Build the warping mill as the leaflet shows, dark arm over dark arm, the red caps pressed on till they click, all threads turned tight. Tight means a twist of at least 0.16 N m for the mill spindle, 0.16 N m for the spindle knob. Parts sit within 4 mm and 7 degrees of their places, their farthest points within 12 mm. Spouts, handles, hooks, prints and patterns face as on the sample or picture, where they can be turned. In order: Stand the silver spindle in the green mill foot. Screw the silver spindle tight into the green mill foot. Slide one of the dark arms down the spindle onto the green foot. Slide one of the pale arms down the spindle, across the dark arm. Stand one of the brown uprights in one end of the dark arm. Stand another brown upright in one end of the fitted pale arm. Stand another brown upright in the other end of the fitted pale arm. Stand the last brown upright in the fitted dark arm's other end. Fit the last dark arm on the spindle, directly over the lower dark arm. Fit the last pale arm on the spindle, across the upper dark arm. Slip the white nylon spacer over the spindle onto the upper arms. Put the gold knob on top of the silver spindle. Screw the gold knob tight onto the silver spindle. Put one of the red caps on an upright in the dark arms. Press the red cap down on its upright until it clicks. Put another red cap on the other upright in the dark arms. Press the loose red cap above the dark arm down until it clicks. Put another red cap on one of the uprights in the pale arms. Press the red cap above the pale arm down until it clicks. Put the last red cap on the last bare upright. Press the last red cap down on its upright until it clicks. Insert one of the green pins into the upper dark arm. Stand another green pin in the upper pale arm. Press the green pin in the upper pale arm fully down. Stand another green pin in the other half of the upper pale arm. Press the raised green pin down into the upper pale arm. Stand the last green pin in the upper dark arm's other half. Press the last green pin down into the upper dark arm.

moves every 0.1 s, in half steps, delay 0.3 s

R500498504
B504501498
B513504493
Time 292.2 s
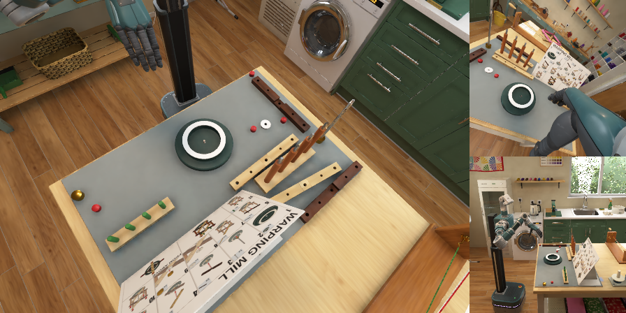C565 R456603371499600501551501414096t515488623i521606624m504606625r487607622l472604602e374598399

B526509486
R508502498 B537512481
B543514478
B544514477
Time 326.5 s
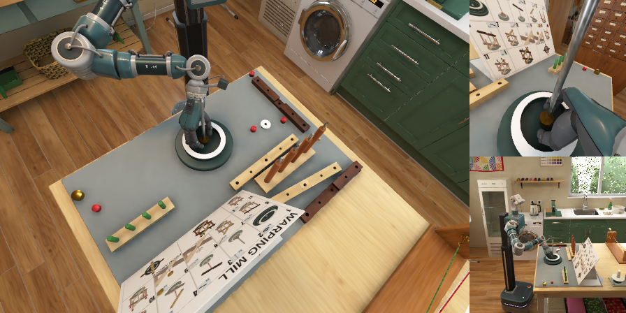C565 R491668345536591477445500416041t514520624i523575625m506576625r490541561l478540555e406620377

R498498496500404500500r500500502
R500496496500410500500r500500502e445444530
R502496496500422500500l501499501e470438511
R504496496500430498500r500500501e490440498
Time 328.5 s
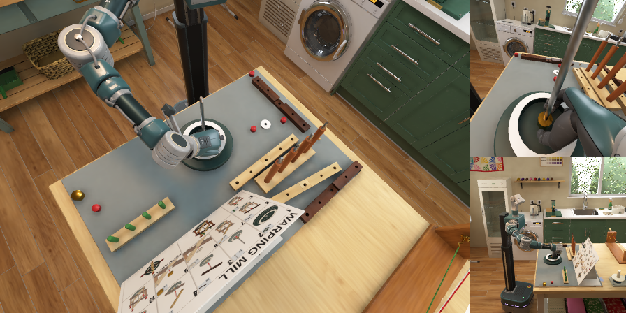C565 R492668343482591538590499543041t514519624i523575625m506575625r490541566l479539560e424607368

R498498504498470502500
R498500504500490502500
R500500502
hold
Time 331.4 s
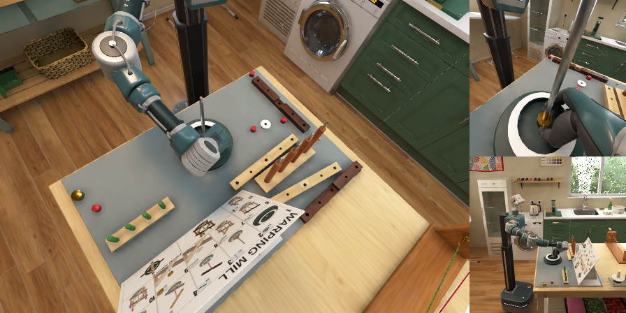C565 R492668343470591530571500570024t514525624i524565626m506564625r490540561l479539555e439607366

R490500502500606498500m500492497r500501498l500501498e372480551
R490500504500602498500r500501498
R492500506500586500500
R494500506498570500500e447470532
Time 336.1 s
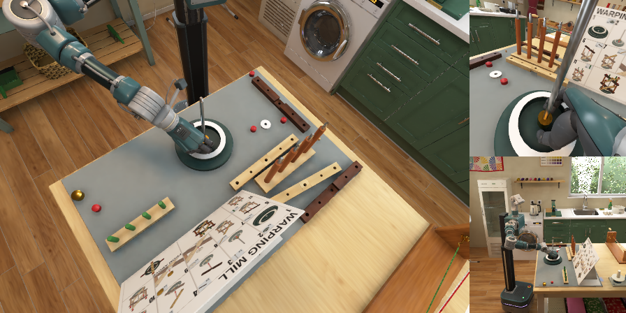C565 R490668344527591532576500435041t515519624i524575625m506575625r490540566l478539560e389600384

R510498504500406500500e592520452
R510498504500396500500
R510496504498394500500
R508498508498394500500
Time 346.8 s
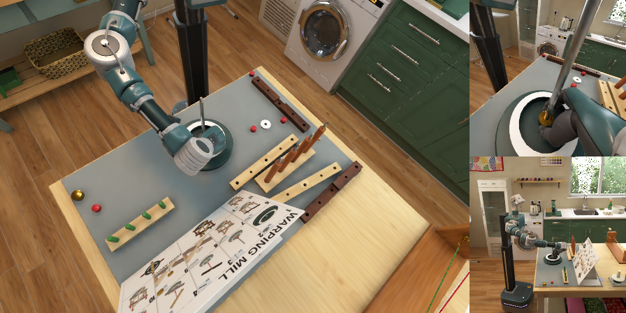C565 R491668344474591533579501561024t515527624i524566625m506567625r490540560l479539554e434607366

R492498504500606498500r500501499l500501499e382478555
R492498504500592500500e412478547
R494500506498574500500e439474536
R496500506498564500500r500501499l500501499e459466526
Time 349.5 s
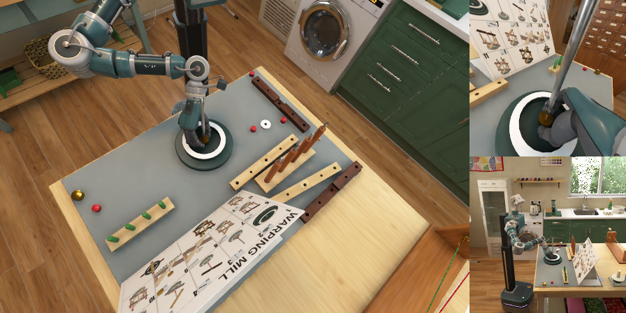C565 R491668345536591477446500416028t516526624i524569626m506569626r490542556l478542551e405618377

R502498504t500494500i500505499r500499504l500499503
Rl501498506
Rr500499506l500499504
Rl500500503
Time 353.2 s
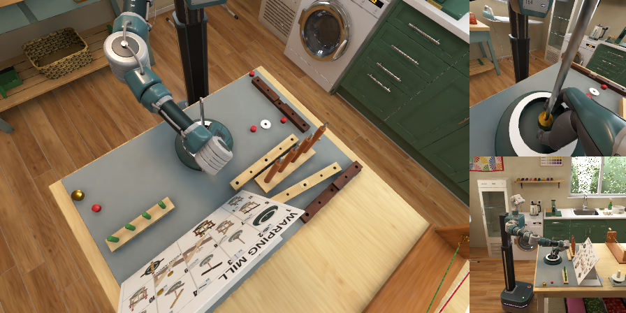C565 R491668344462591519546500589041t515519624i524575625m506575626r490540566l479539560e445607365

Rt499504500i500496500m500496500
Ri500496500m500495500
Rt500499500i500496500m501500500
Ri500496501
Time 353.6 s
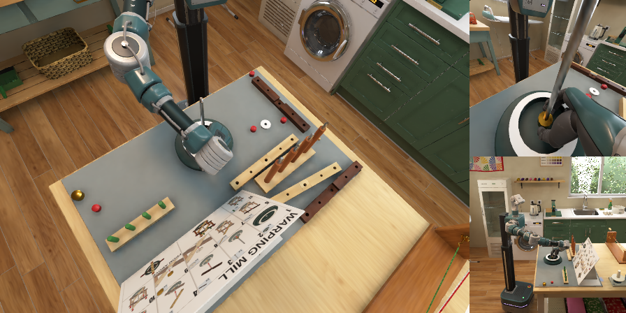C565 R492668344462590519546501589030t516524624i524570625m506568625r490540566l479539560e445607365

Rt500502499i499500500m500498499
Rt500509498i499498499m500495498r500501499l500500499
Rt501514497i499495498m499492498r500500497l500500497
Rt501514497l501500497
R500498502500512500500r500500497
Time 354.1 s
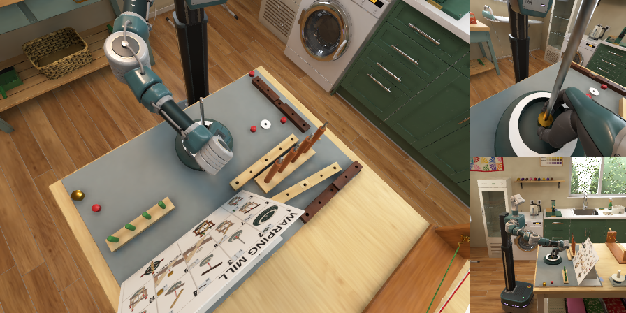C565 R492668344462590519546501589027t515524624i524567626m507567625r490540566l479539560e445607365

R500498500500536500500i499494498m500493497r500500497l501501498
R498498500498564498500t501514497m500492497l501501498
R496500498498588498500r500500497l500500498e396500510
R494498498500600498500t501516496r500500497l500500498
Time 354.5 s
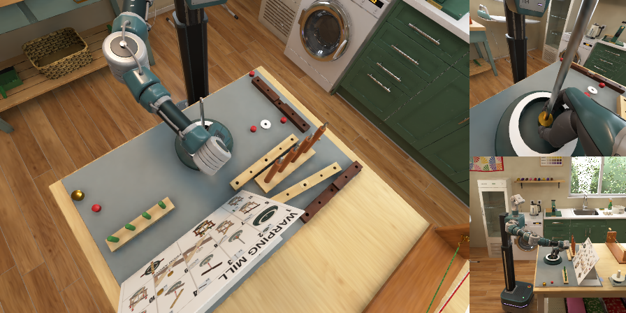C565 R491668344463590522552501585025t515526624i524566625m506566626r490540563l479539556e444607365

R492498498500604500500t501517495i499493498m500491497l500500498
R492500500500606500500r500501497l500501498e370492543
R492500502500606498500l500501498e380480549
R492498502500598498500m499490496
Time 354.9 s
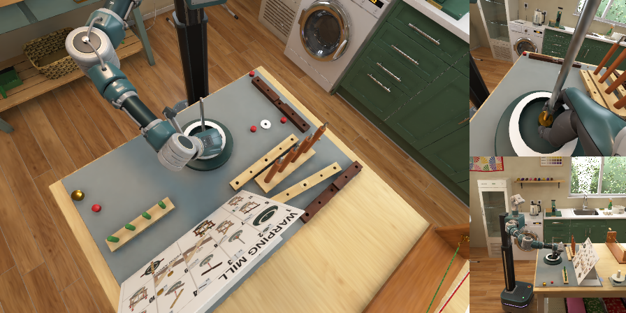C565 R491668343484591539594501535024t515527624i524566625m506566625r490540559l479540554e424608368

R494498504498582500500
R494500504498572500500r500502499l500501499e447470532
R494500504500564500500
R496500504500556500500
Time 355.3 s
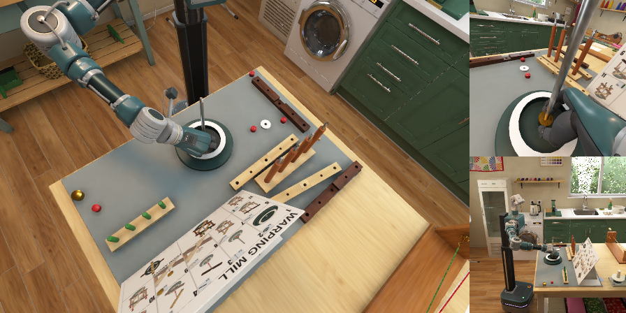C565 R491668344515591540593501463024t515527624i524566625m506566626r490541557l478541552e399604378

R496500504500550500500
R496500506500546500500e481504517
R498500506500546500500
R498500508500554500500e487536515
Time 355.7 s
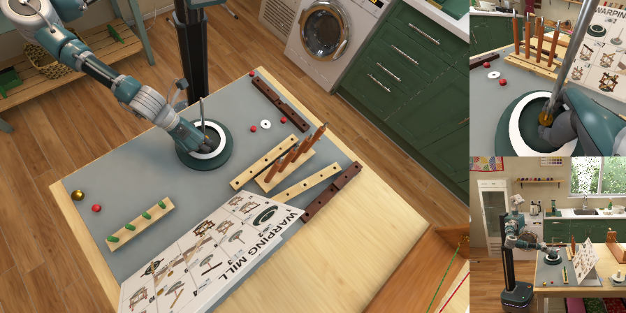C565 R491668344531591529567500426024t516527624i524566625m506566625r490542556l478542551e390598383

R498500508500562502500e494550510
R498500508500568502500e504556504
R498500508500578500500t499516496r499501499
R498500510500594500500
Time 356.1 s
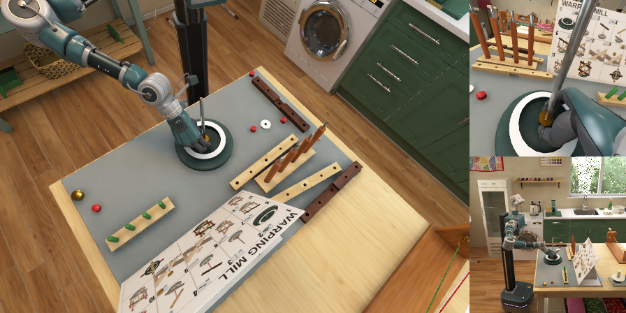C565 R491668344540590516535501407024t516527624i524567625m506566625r490542556l478542551e387601386

R500498510500592500500
R502498508500578500500e577538461
R500498508498552500500e553524474
Re526508489
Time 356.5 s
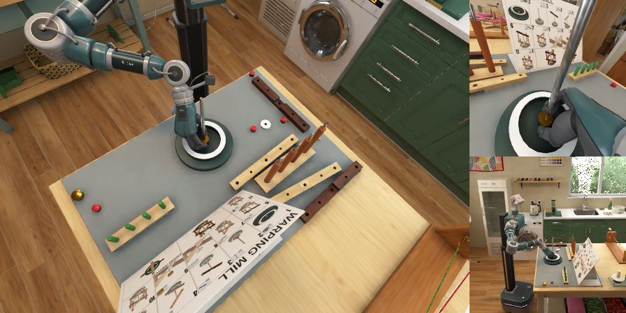C565 R491668345542590490475501403024t515527624i524567625m506566625r489543556l478542551e393613383

R498498504500504502500
hold
hold
Rt500508498i499497499m500495498
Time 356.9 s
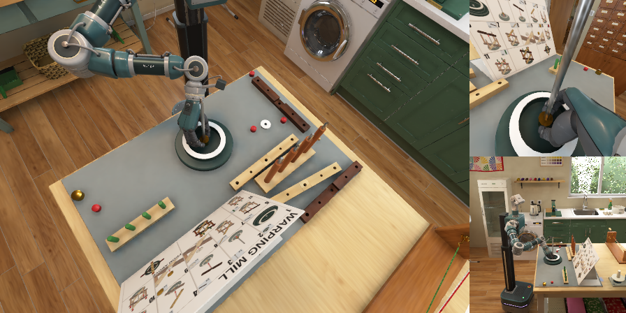C565 R491668345537590477447500415024t515527624i524566625m506566625r489543556l478542551e404619378

Rt500499500i500501500m500501500
hold
Rt500499500i500501500m500502500
Rt500498500i500502500m500502500
Rt500497500i500503500m500503500
Rt500493500i500507500m500506500r500499502l500499501
Rt500495500i500505500r500498506l501498505
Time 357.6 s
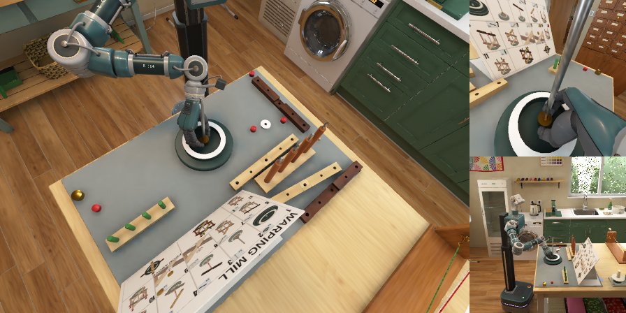C565 R490668345536590477447500415028t515525625i524568625m506568625r489543556l478542551e404618378

Rr500498505l501498504
Rr501498504l501498506
R500500502500484500500r500499505
R500502500500460500500l500500504
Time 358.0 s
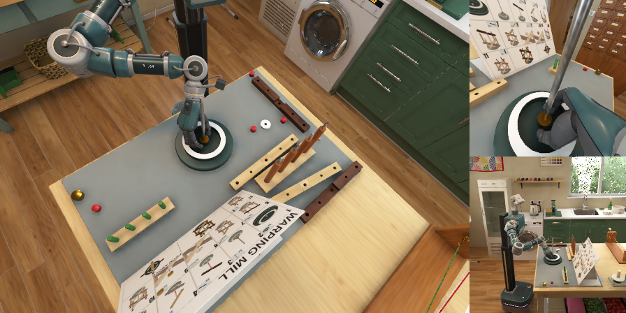C565 R490668345536590478447500415040t515519625i524574625m506573626r490542558l478541552e404618378

R500500498500432500500l500500502
R500500498500410500500r500500502
R500498496500408500500
R502498496500416500500e459448522
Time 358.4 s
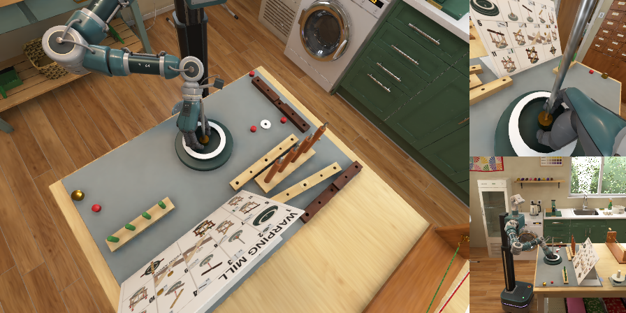C565 R491668345539591483459500409041t515519624i524575625m506575626r490540564l478539558e400617380

R504500496500424500500m500501500e484442503
R504498498500436498500e498446494
R502498498500446498500m500502501
R502498498498452500500
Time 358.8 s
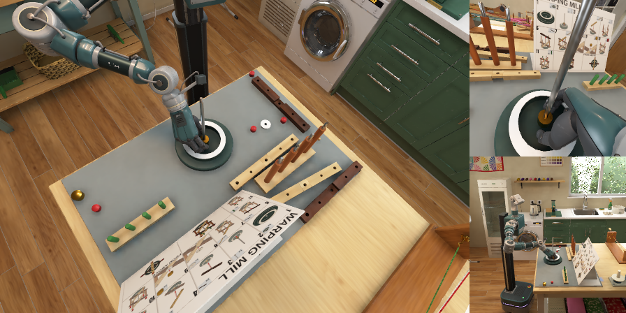C565 R490669345541591510522501402041t515518625i524575625m506574625r490540566l478539559e387607387

R502498500500454500500
R504498500500450500500e517500485
R506498502500444500500
R508498502500440500500
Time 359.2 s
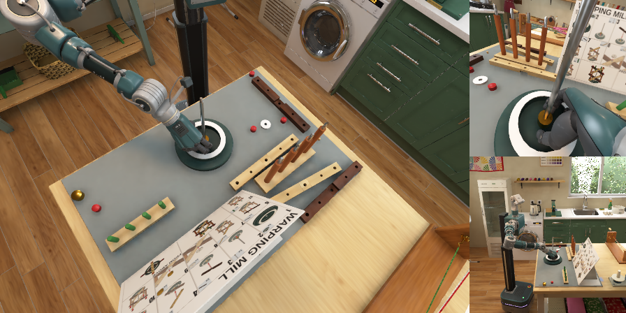C565 R490668344533591526560500420041t515518625i524575625m506574625r490540566l478539559e388599385

R506498504500436500500
R506498504500422500500e567526461
R508498504500406500500
R512500504500398500500e616516449
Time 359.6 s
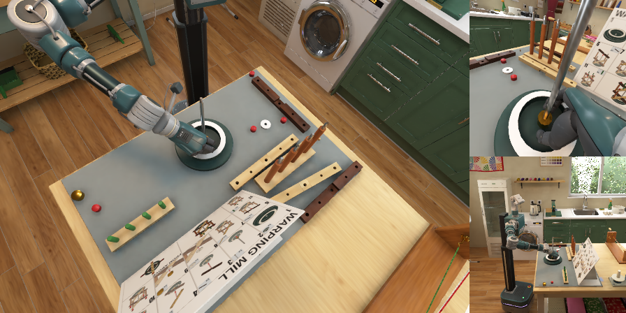C565 R490668343521591537587501450041t515518625i524575625m506575626r490540566l478539559e394601380

R510500504500396500500e632508453
R508498506498396500500
R506498508498398502500
R504498508498410502500
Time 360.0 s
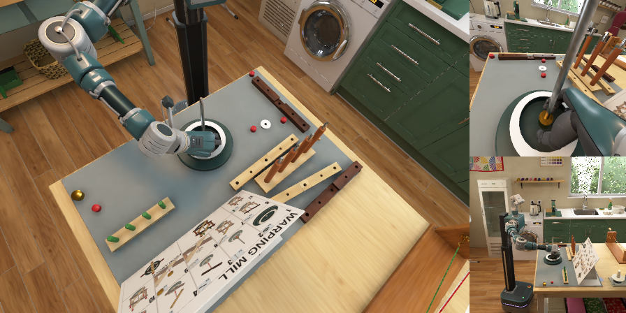C565 R491669343494591542599500513041t515518625i524575625m506575625r490540566l478539559e412606371

R502498508500430502500
R500498506500460502500e552494498
R500498502498484502500
hold
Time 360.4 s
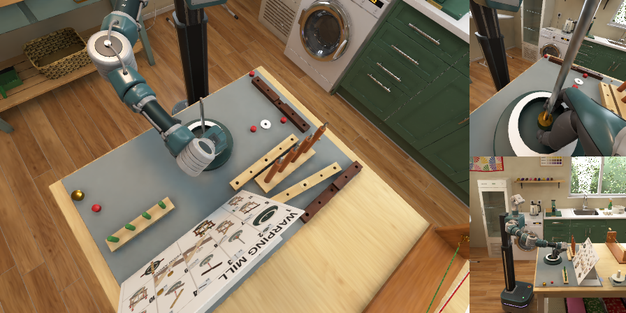C565 R492669344469591527565499576041t515518625i524575625m506575626r490540566l478539559e438607366

hold
Rt500503500i500498500m500497500
Rt500506500i500496500m500494500
Ri500496500
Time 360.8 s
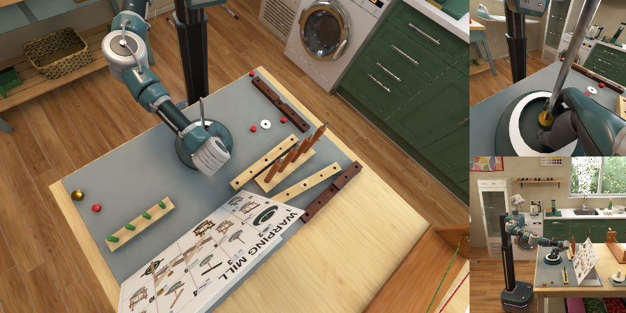C565 R491668344464591521549500587041t515518625i524575625m506575626r490540566l478539559e444606365

Rt500505500i500496500m500494500
Rt500504500i500496500m500494500
Rt500504500i500496500m500494500
Rt500500499i500496500m500499499
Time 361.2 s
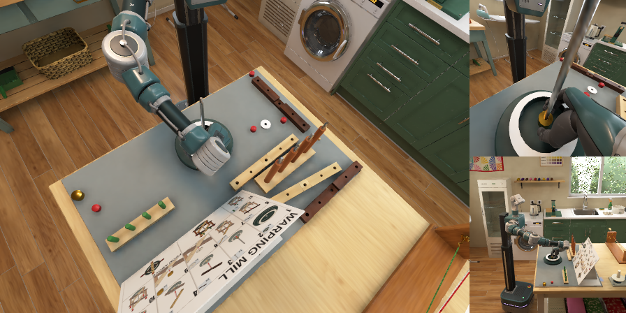C565 R491668343463591521550500587031t515524625i524571625m506570626r490540566l478539559e444606365

Ri500495500
Rt500505499i499499500m500496499
Rt501512498i499497499m500492498r500501498l501501498
R500498504500504500500t501514497i499496498m500491497r500500497
R498500502500524500500i499495498m500492497l501501497
R498500500500548500500t501513497r500500497
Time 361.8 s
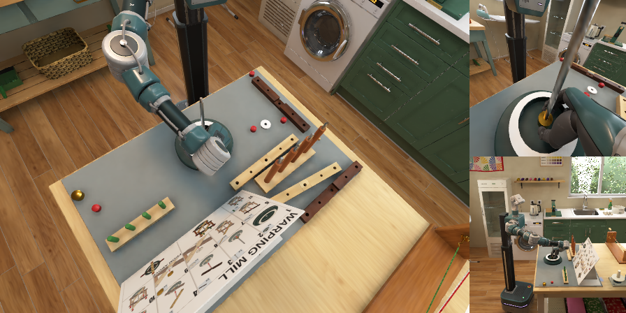C565 R492668344463591521550500587027t515525624i524567626m506567626r490540566l478539559e444606365

R496498500498574500500t501514497i499495499m499491497r500500497l500500498
R492500500498594500500r500500497l500500498e384498514
R492500500500602498500t502516496i499494499r500500497l500500498e371494527
R492500500500602498500t502517495i499493498m500489496l500501498e373492537
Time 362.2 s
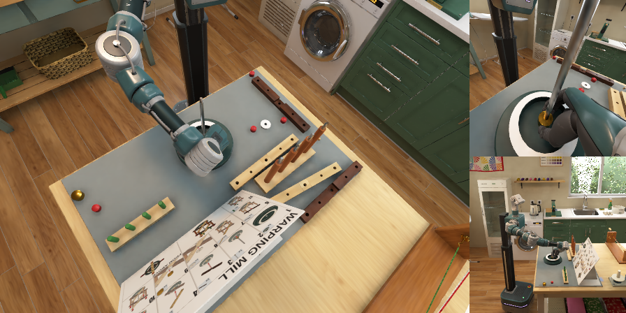C565 R491669343468591527564500576025t515527624i524567625m507566626r490540563l479540556e439607366

R492500502500602500500r500501497l500501498e380490547
R492500504500602500500l500501498e392482550
R492500506498590500500r500501498l500501498
R494500506498572500500
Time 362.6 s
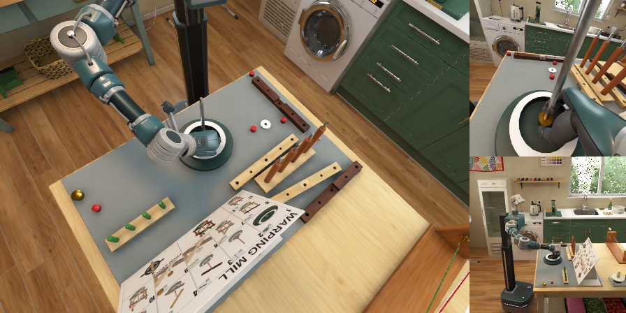C565 R491668343494591541599500515024t515527624i524567625m506566626r490540560l479540554e413606371

R494500506498564500500e459466526
R496500506498558500500i499492498r500501499
R496500506500550500500
R496500506500546500500
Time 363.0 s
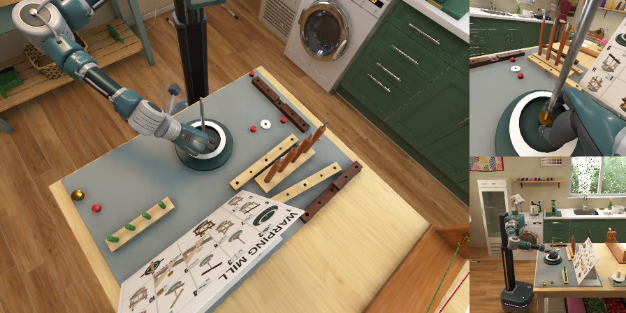C565 R491668344520591537587501451024t515528624i524567625m506567626r490541557l478542551e394601380

R498500508500544500500r499501499
R498500508500546502500
R498500510500554502500e487554517
R498500510500564502500e493576514
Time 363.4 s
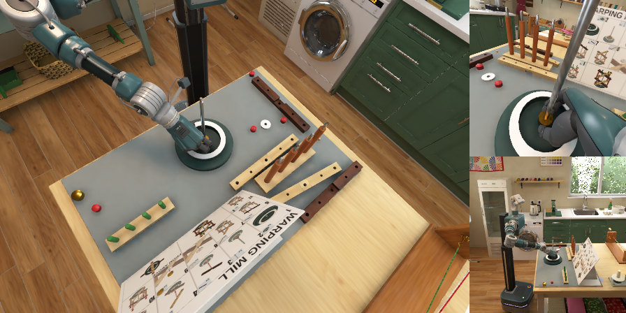C565 R490668344533591526562500421024t515528624i524567625m506567626r490542556l478542551e389595384

R498500510500572500500e512562500
R500500510498584500500
R502500510498594500500
R502500510498586502500
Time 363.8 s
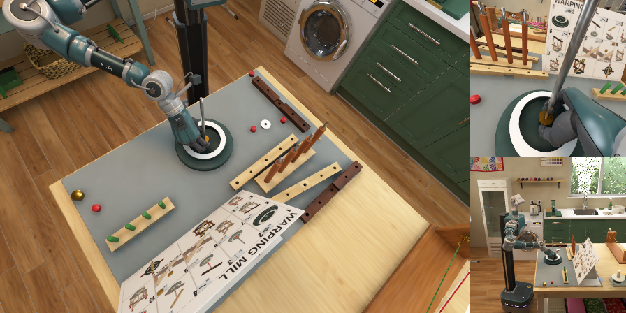C565 R490668345540591512526501404024t515528624i524567625m506567626r489542556l478542551e387604386

R502498508500568502500
R502498506500538502500
hold
hold
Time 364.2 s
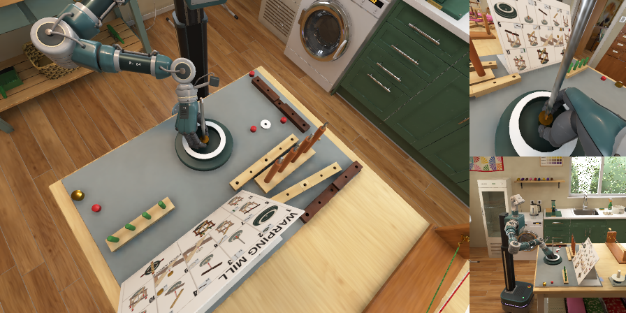C565 R491668345540591485464500407024t516528624i524567625m506567626r489542556l478542551e398615380

R500498504500500500500t500512497i499494498m499491497
Rt500504499i500498499m500497499
Rt500499500i500501500m500501500
Rt500499500i500501500m500501500
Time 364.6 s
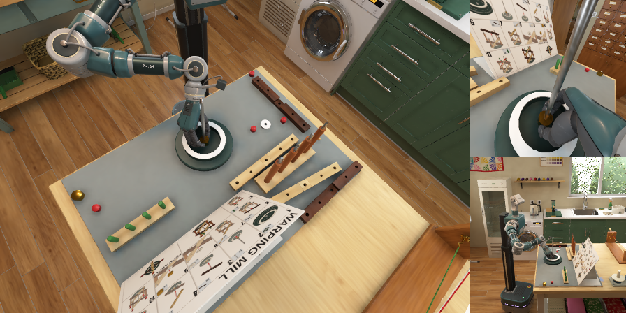C565 R491668345536591479449500414024t516528624i524567625m506567626r489542556l478542551e404618377

Rt500499500i500502500m500502500
Rt500498500i500502500m500502500
Rt500494500i500506500m500507499r500499501l500499501
Rt500494500i499506500r501497503l500500503
Ri499503500r500498506l500499504
Rm500501500r500499505l501497504
R500500502500496500500l501498504
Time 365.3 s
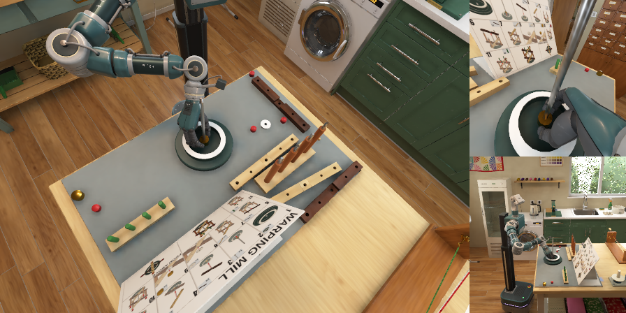C565 R491668345536591479449500414032t515524624i524571625m506571626r489542556l478542551e404618377

R500500500500474500500r500500502l501499504e468482513
R498500498500450500500r500500502
R496498498500424500500r500500502
R498500496500408500500r500500502e426452543
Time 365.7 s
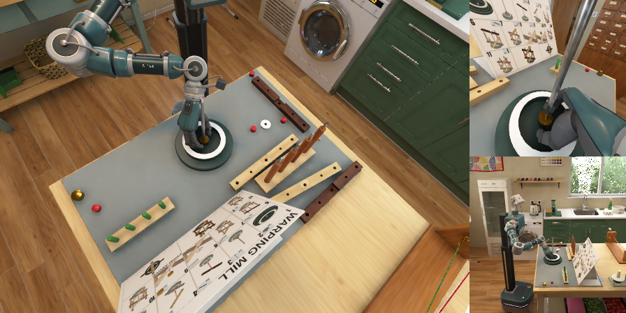C565 R491668345536591479450500413040t515520624i523574625m506575625r490540562l478539556e404617378

R500500496500414500500r500500502
R504498496500426500500e471462517
R504498498500434498500
R504498498500440498500
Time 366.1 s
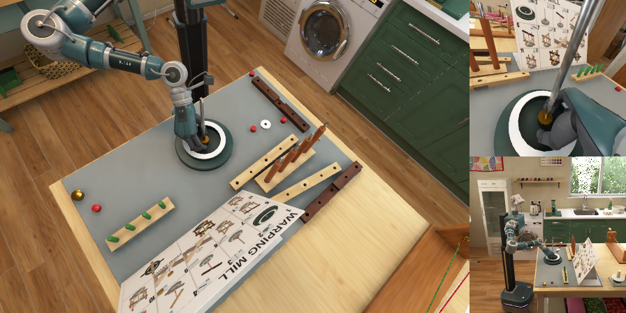C565 R490669345541591500499500400040t515519624i523574625m506574625r490540564l479539559e390609385

R502498498500446500500m500502501
R502498498500448500500
R504500500500448500500
R506500502500446500500e527506479
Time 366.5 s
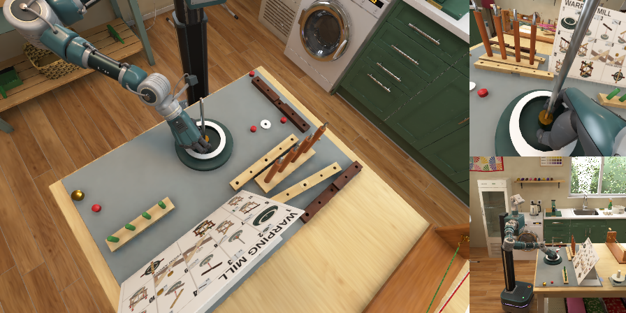C565 R490669345537591521548501412040t515519624i523574625m506574625r490540566l479539559e387603386

R506500502500440500500
R506500504500438500500
R508500504502426500500
R510500504502410500500m501502500e588524453
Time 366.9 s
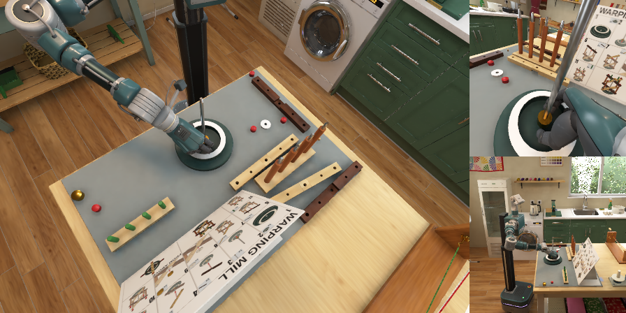C565 R490669344526591533577501437040t515519624i523574625m506574625r490540566l479539559e390602383

R512500504500400500500e608518450
R510498506500398500500e624512451
R508498508500398502500e635508459
R506498508500398502500e637504471
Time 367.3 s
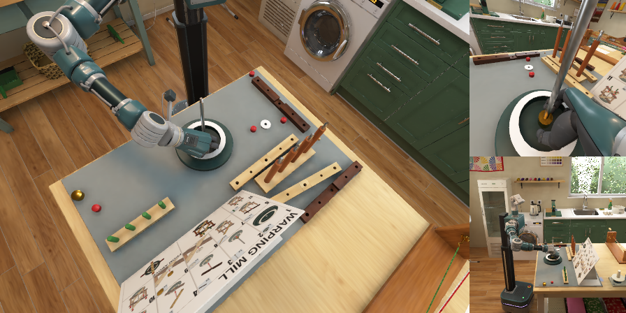C565 R491669343505591542599500487040t515519624i523574625m506574625r490540566l479539559e404607375

R506498508498408502500m499499500e621500481
R504498508498424502500e596496490
R500498506498450502500
R498498504500478502500
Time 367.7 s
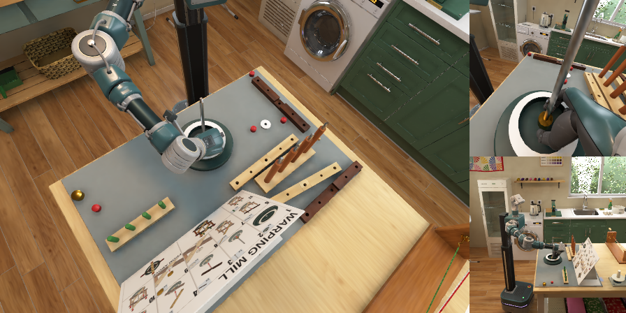C565 R491669344476591535581499559041t515519624i523574625m507576625r490540566l479539559e430609367

hold
hold
hold
Rt500504500i500496500m500495500
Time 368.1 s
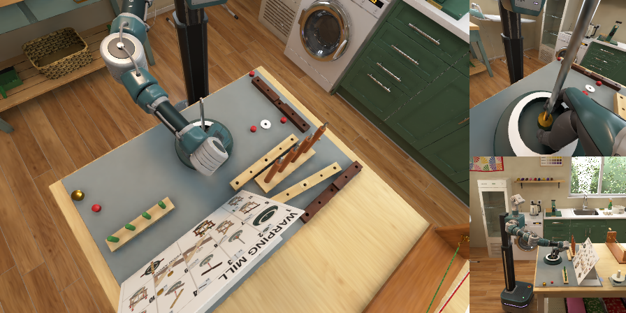C565 R492669344464591523553500585040t515519624i523574625m506575625r490540566l479539559e443608366

hold
Rt499504500i500496500m500495500
Rt499504500i500496500m500495500
Ri500496500m500495500
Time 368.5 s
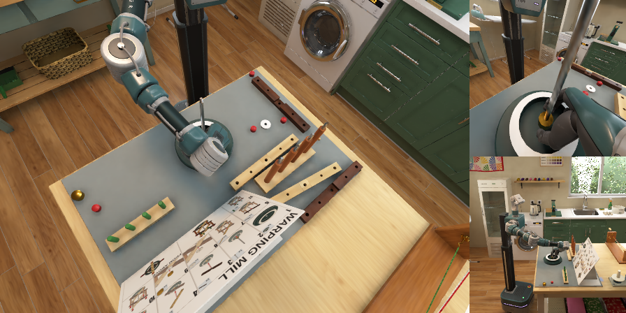C565 R491669344464590523553500585036t516521624i523572625m506573625r490540566l479539559e443608366

Rt500504500i500496500m500495500
Rt500499500i500496500m501500500
Ri500496500
Rt501508498i500497499m500495498
